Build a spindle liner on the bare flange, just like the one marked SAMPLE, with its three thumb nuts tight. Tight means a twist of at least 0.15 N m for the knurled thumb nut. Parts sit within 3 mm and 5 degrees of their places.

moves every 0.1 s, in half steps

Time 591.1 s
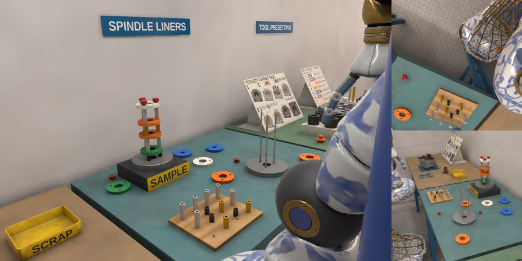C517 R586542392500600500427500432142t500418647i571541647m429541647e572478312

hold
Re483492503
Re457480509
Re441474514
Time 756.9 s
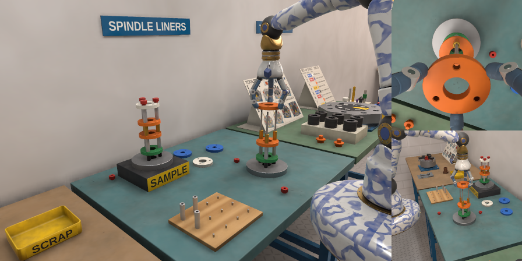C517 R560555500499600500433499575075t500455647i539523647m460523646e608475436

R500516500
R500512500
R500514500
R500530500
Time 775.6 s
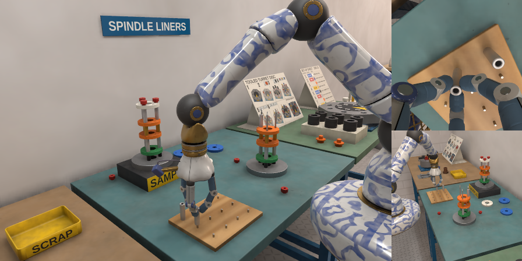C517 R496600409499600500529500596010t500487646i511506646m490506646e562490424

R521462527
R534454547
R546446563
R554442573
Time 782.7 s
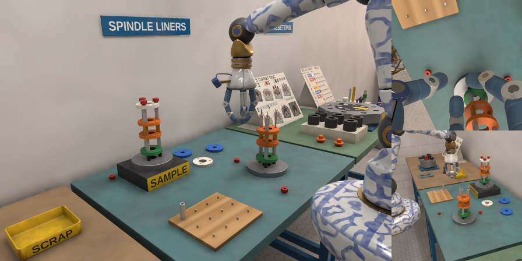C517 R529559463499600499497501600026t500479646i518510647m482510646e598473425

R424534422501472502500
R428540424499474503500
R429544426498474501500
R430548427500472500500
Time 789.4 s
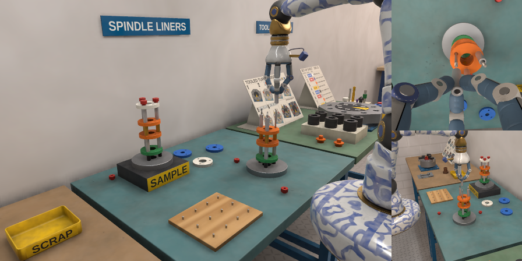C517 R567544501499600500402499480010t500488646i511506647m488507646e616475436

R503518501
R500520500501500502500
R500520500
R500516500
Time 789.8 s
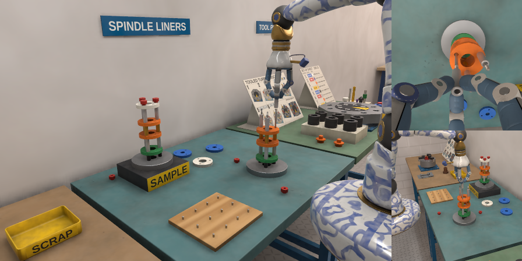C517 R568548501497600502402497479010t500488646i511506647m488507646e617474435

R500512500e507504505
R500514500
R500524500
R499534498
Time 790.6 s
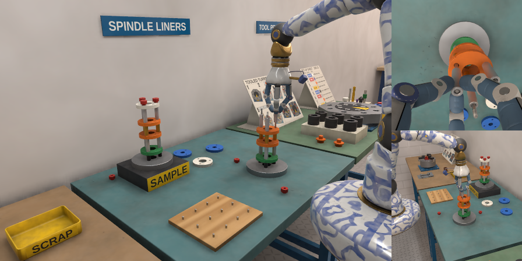C517 R568562501497600502402497479010t500488646i511506647m488507646e618476439

R500524500
R500516500
R500510500
hold
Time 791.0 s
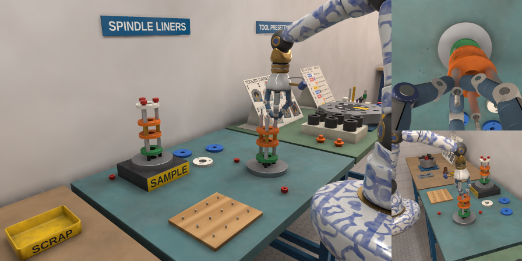C517 R568566501497600502402497480010t500488646i511506647m488507646e618477440

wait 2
Rt500502500i497499499m503498499
R500500500t500501500i499500500m501500500
Rt500499500i501501500m499501500
Rt500498500i502501500m499501500
Rt500497499m498501499
Rt500497500i503501500m497501500
Rt500494500i505503500m495503500
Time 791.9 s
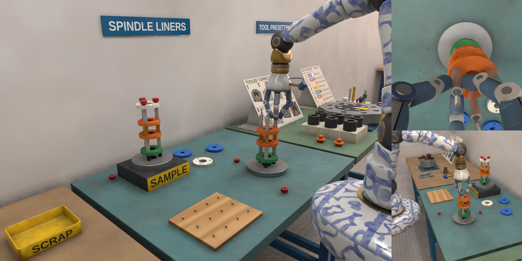C517 R568566501497600502402497479015t500485646i513507647m486508646e618477440

R500500500m496502500
hold
hold
R500486500t500496500i503503500m497502500
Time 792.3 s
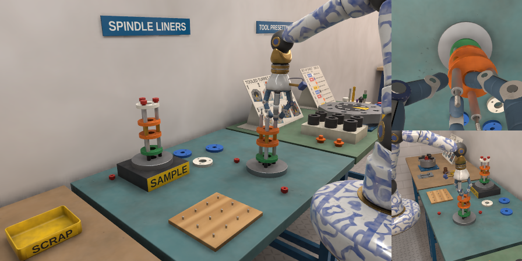C517 R568566501497600502402497479024t500480647i518510647m482510646e618477440

R500472500t500491500i508505500m492505500
R497464499t500486500i512507500m488507500
R494460501500502500500t500483500i515509500m485509500
R476452507500508500500t500482500i516510500m484509500
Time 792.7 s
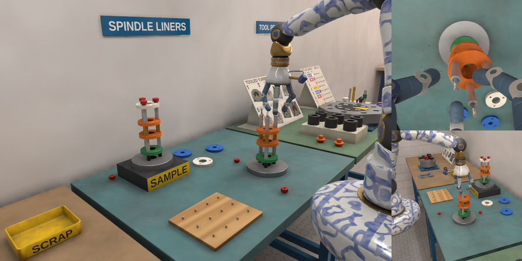C517 R567559502496600502402497480049t500467647i528516647m472516646e618476438

R453446511498516501500t500482500i517510500m483510500
R425456518497524499500t500483500i516509500m484509500
R406472525497532499500
R396496528499538498500
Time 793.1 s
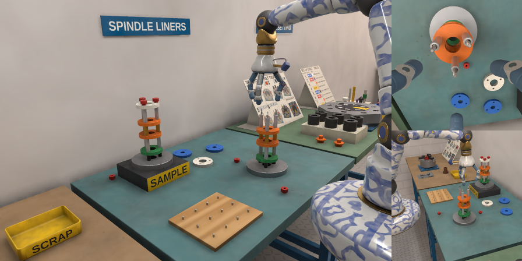C517 R553550505497600501400497496091t500446647i546527647m454526647e611480445

R397518526500540500500
R405542523500540500500
R412558524500540500500
R417572521500540500500
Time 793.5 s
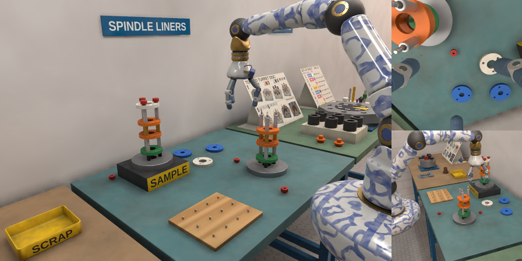C517 R533557510498600501403498525096t500444647i548528647m452528646e596490457

R421580519500540500500e438560541
R429588518500538500500e442564536
R434596518501538502500
R437600516501538502500
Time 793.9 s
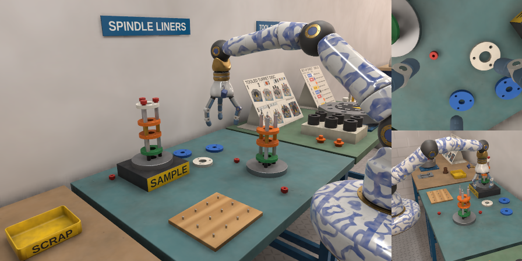C517 R518574514499600500414499551096t500444647i548528647m452528646e583504464

R439600515500536500500
R444600514500536500500
R445600513502534499500
R454592513503528501500
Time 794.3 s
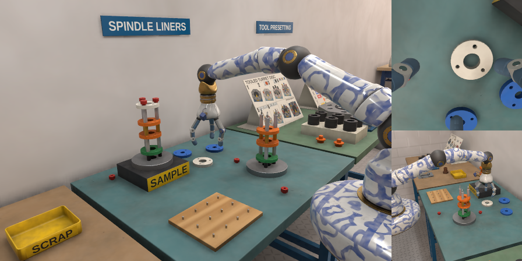C517 R506595517500600499430501571096t500444647i548528647m452528646e570521467

R464582510503522501500
R476562507501516502500
R488544503
R497522502
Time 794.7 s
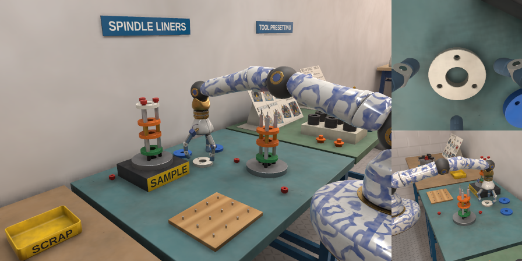C517 R501608518500600499439500579096t500444647i548528647m452528646e563533467

hold
R500502500
hold
hold
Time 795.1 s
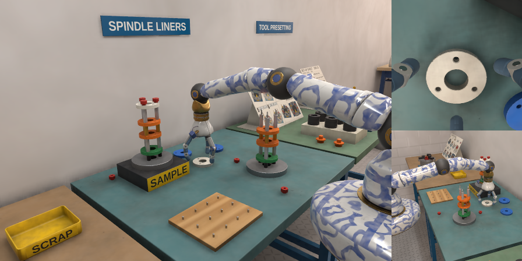C517 R501609518499600500438500579096t500444647i548528647m452528646e563533468

R499504498
R499508498500498500500
R499512498
R500514500
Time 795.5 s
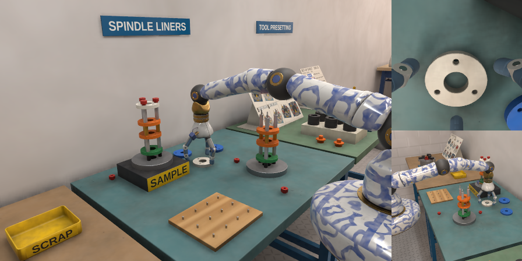C517 R501611518499600500438500578096t500444647i548528647m452528646e563534468

R500516500
R500516500
hold
hold
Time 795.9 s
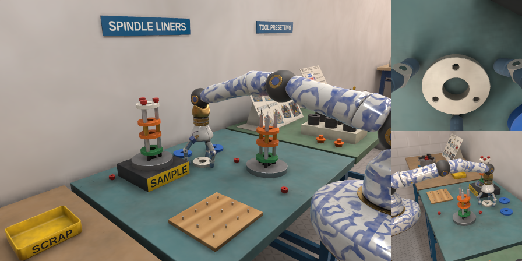C517 R500614518500600500438500578096t500444647i548528647m452528646e563535468

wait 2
Rt500503500i498499500m503499500
Rt500505500i496498500m505498500
Rt500505500
Rt500504500i496498500m504497500
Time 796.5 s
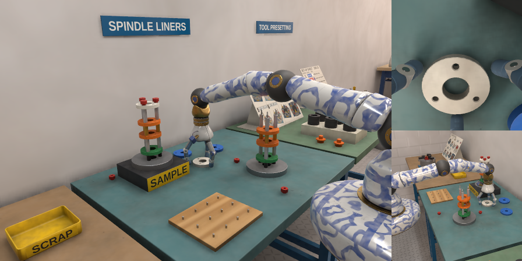C517 R501614518499600500438500578088t500449647i545526647m456526646e563535468

Rt500504500i496498500m504497500
Rt500504500i496498500m504497500
Rt500504500i496498500m504498500
Rt500505500i496497500m504498500
Rt500500499i496497500m500500501
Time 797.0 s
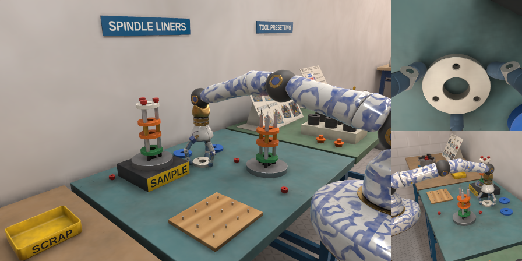C517 R501614518499600500438500578078t500453647i541524647m459524646e563535468

Rt500499500i500500499
Rt500504499i496498499m505497499
Rt500509499i492496498m510494498
Rt500511499i488493498m513492498
Ri488493498m512493498
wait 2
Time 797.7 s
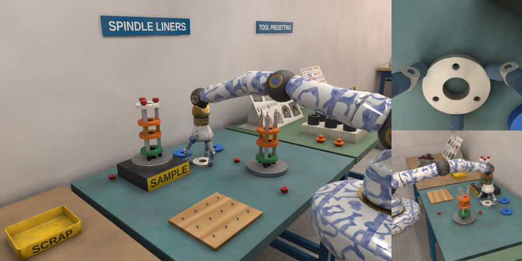C517 R500614518499600500438500578075t500454647i539523646m461523647e563535468

R500488500
R503470498
R512446497
R522428494
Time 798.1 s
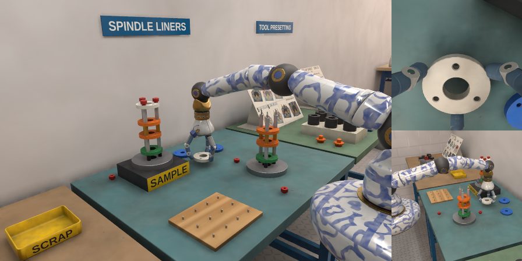C517 R502606517499600500438500578075t500454647i539523646m461523647e564530468

R536412490500498500500
R549402488e554414497
R557400487
R562402487499498498500
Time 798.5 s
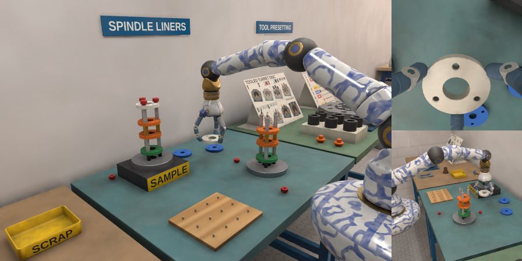C517 R512587515499600501437499578075t500454647i539523646m461523647e575513466

R564404483
R569406483
R572410484497498499500
R575414482
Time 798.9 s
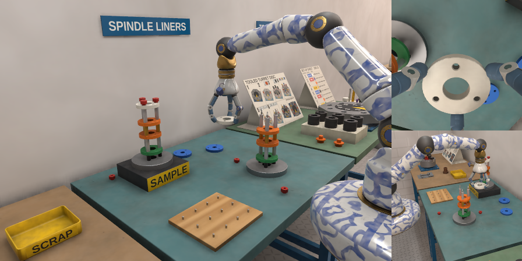C517 R526568512499600501436499576075t500454647i539523646m461523647e587497460

R578418480499498498500
R583422479499498498500
R587428479497498499500
R590434480497498499500
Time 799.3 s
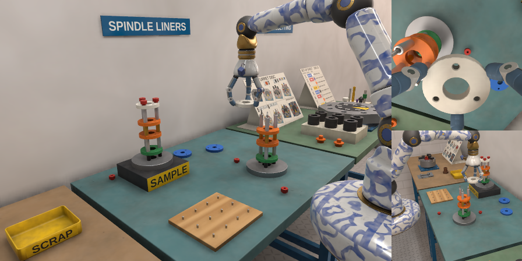C517 R544552507499600501435499576075t500454647i539523646m461523647e599484450

R587446479
R580460479499498498500
R564478483
R547494489e525486479
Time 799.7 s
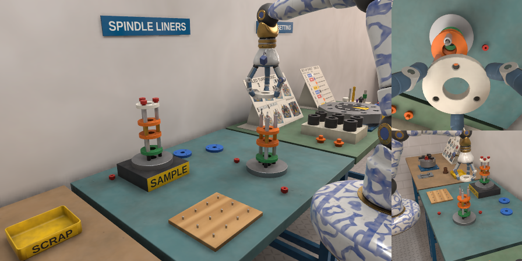C517 R559545503499600501434499575075t500454647i539523646m461523647e608477439

R526510497
R511518498
R500514500
hold
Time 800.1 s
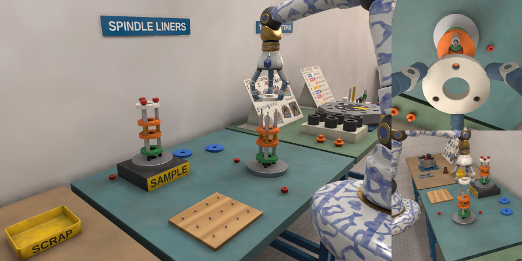C517 R561548503500600500434500575075t500454647i539523646m461523647e610476438

R500500500500498500500
hold
R500498500
R500500500
R499508494500502500500
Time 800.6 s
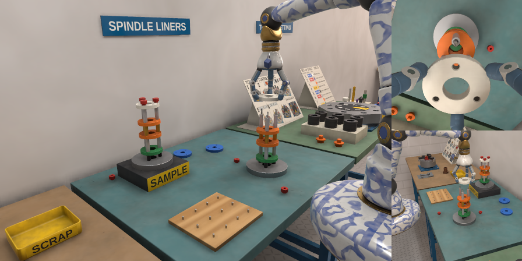C517 R561548503500600500433500574075t500454647i539523646m461523647e610476438

R499518487
R498524485
R497524488500502500500
R498524492
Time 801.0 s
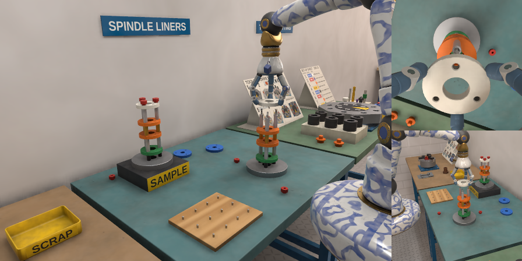C517 R560553500500600500434500575075t500454647i539523646m461523647e610475437

R500524496
R500518500
R500514500
R500512500
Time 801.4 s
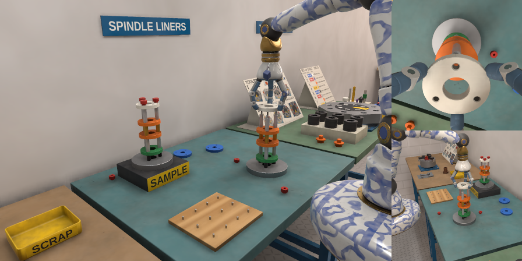C517 R560557500500600500434500576075t500454647i539523646m461523647e610476438

R500510500m511492498
R500512500
R500518500
R500518500
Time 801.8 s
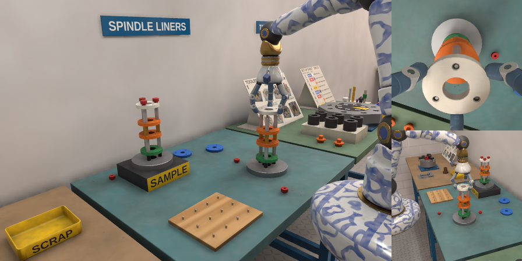C517 R560560500500600500434500575075t500454647i539523646m460523647e610476438

R500514500
R500508500
R500502500
hold
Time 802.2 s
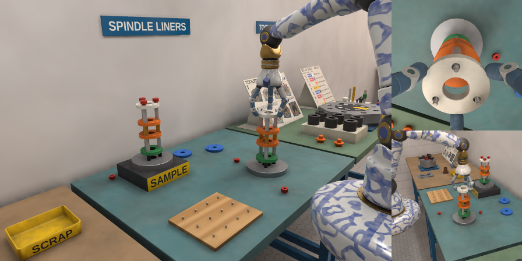C517 R560562500500600500434500575075t500454647i539523646m460523647e609476439

hold
Rt500507499i492495499m508495499
Rt500502500i497498500m503498500
Rt500499500i501500500m499500500
Rt500499500i501501500m499501500
Rt500498500i502501500m498501500
Rt500498500i502501500m498501500
Rt500494500i505503500m495503500
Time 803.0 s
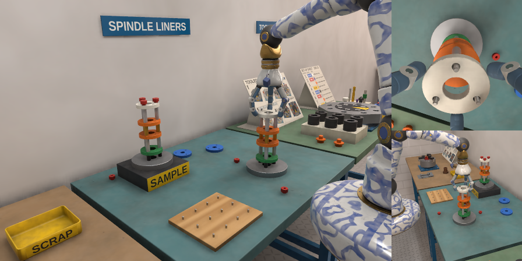C517 R560562500500600500434500575080t500451647i541524647m458524647e609476439

Rt500492500i507504500m493504500
Rt500494500
Ri504502500
Ri502501500
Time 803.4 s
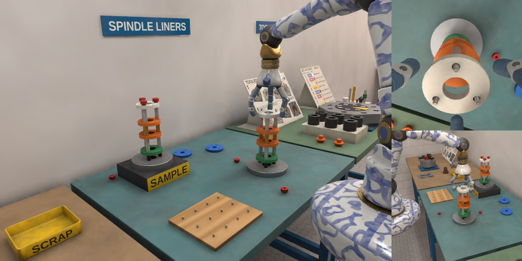C517 R560562500500600500434500575095t500444647i548528647m452528647e609476439

hold
hold
R500486500t500506500i495497500m504497500
R500472500t500511500i490494500m509494500
R502462499t500511500i490494500m510494500
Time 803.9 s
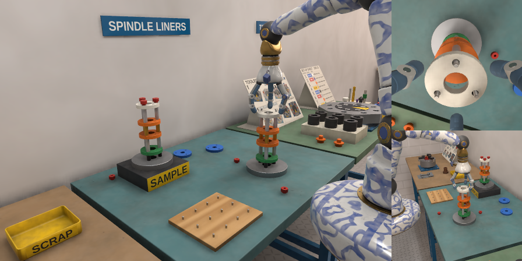C517 R560558500500600500434499576082t500452647i542524647m457525647e610476438

R502456499t500511500i490494500m510494500
R501436497t500512500i490494500m510494500
R500420496t500512500i490494500m511494500
R501422490t500513500i489494500m511494500
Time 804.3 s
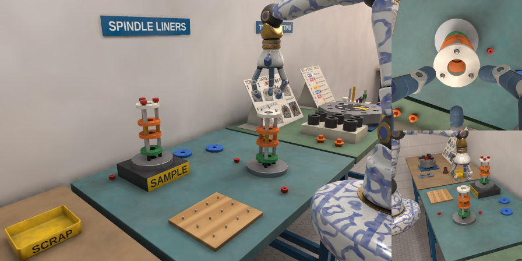C517 R560544499499600501434499576055t500466647i531518647m468518647e609474435

R502438487t500506500i490494500m511494500
R502466480t500506500i495497500m505497500
R503496470t500501500
R504528456498498501500t500506498i495497498m505497498
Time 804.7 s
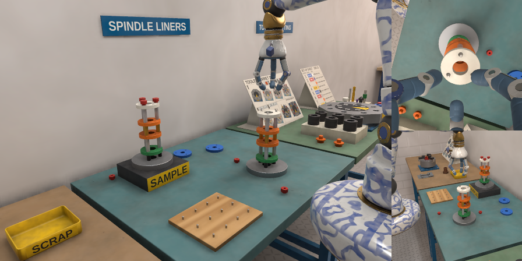C517 R561539494499600500434499575040t500472647i524514647m475514647e610473429

R505550441t500502500i498499500m502499500
R506570431500498500500t500505499i494497498m507496498
R507582429t500509497i489494496m511494496
R506590431500498500500t500499500i501501500m499501500
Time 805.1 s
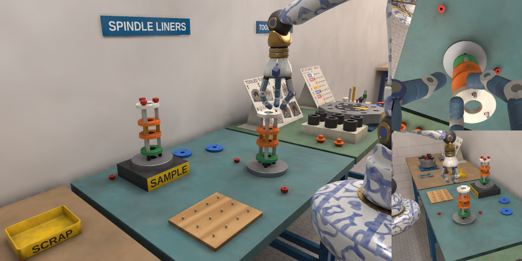C517 R562555480499600501433499574023t500480645i516509644m484509644e610470418

R506592434i504502502
R505594437497496499500
R504596440
R504598444500498500500
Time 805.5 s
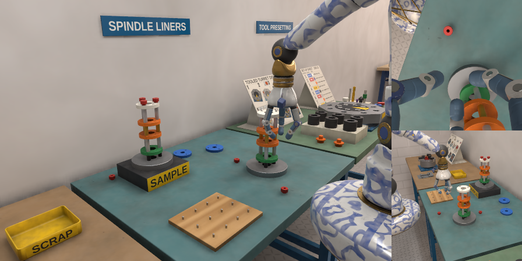C517 R563575467500600500432500573035t500474646i522512647m478513646e609469415

R506598448
R506600450500498500500
R504602456e492516565
R502594468501498502500e487520573
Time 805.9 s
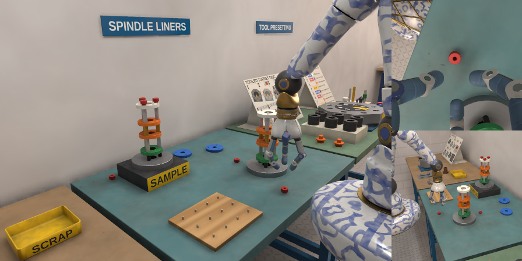C517 R564597457500600500431500572036t500474646i522513647m478513646e607471424

R501580481501498502500
R500560488
R500544496
R501522497
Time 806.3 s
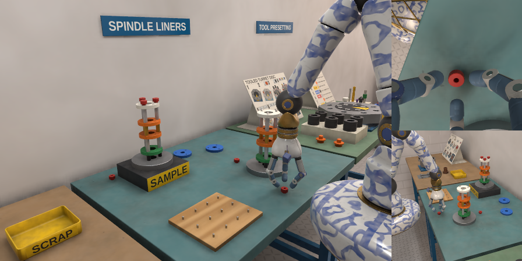C517 R564609455500600500430500572036t500474646i522513647m478513646e603476436

hold
hold
hold
hold
hold
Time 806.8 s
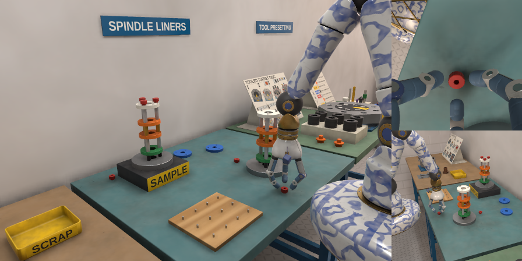C517 R564609455499600500430500572036t500474646i522513647m478513646e602476436

R499506503
R500510504
R501514502
R500514500
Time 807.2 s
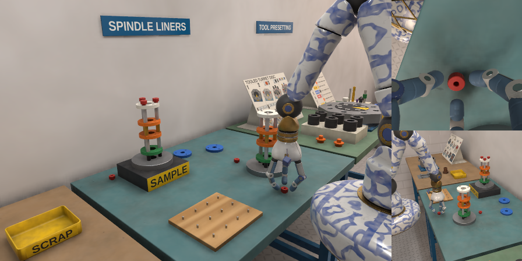C517 R565611455499600500430500572036t500474646i522513647m478513646e601477438

R500514500
R500512500
R500508500
hold
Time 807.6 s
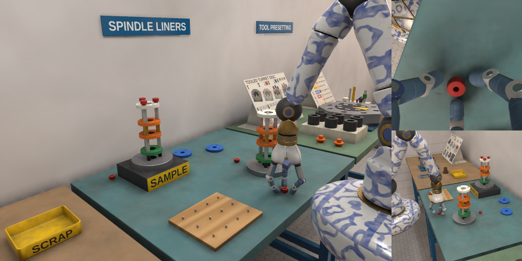C517 R564613455499600500430500572036t500474646i522513647m478513646e599478440

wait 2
R502500499t500504501i495497500m503498501
R502502499
Rt500505500m504498500
Rt500506500i495497500m505497500
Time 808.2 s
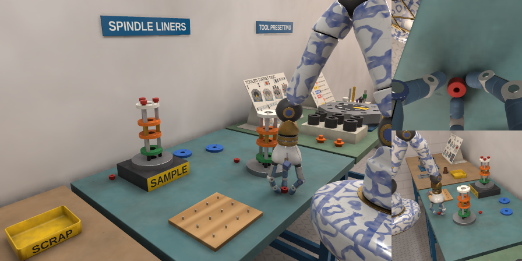C517 R565613455499600500430500572028t500478647i518510647m480512647e599478440

Rt500506500i495497500m505497500
Rt500506500i495497500m505497500
Rt500506500i495497500m505497500
Rt500502499i497499499m502499499
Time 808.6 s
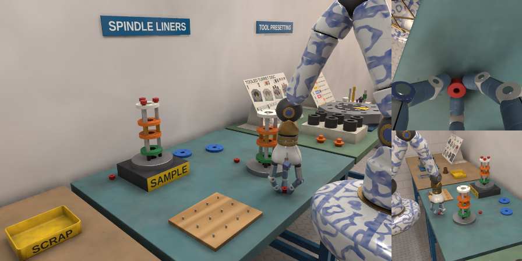C517 R565613455499600500430500572019t500483648i514508648m484509647e599478440

Rt500505497i493496496m506496496
Rt500508496i490494494m509494495
R500498500m509495495
R500486500
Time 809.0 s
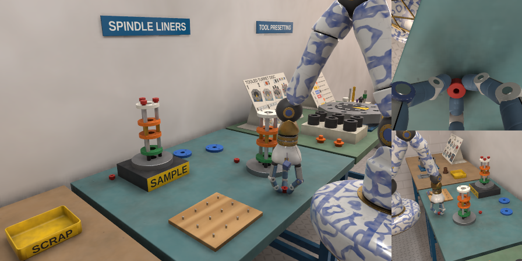C517 R565613455499600500430500572017t500484647i513508647m485508647e599478440

R500472500
R499448505500498500500i492494495
R499426510500494500500
R498406520500488500500
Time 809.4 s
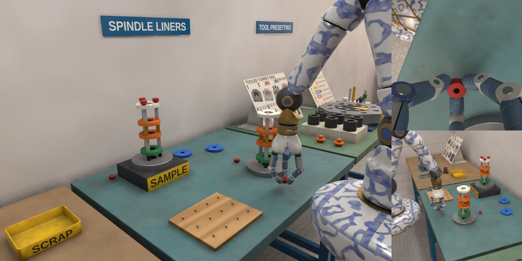C517 R564603457499600500429499571017t500484647i514508647m485509646e605474432

R494396529498484501500
R491394540497478499500
R490396550497474499500
R490400554500472500500
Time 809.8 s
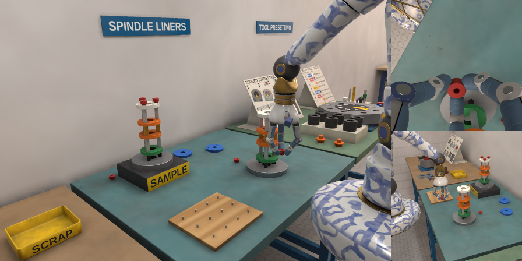C517 R563582464500600500420500559017t500484647i514508647m485509646e609470418

R490404559500470500500
R489406564500468500500
R488408570500468500500
R488412574500470500500
